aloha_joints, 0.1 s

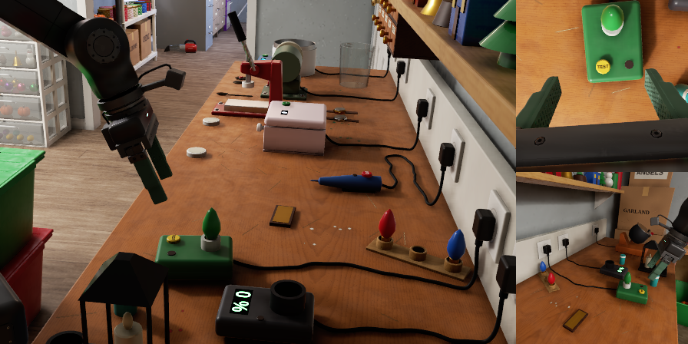R joints 17 6 118 -12 35 27, 372 -191 143, 31 -22 -93, -58 -81 0, 84. Torso joints 451. Camera -56 -940 512, 59 71 -38, 78 -63 4
[0.298, 0.113, 2.061, -0.212, 0.609, 0.477, 0.76, 0.451]

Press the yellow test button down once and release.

[0.296, 0.097, 2.055, -0.207, 0.629, 0.473, 1.00, 0.451]
